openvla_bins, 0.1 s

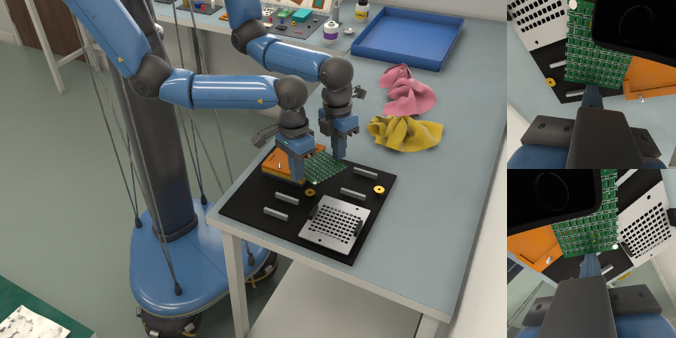R 107 14 1114, 12 79 60, 53 46 -71, 0. L 217 -40 1162, 14 79 60, -54 -45 71, 0. Base. Camera 822, -5 -76 -65

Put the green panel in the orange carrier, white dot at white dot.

114 132 125 132 141 141 0 117 137 118 132 141 141 1 128 128 128
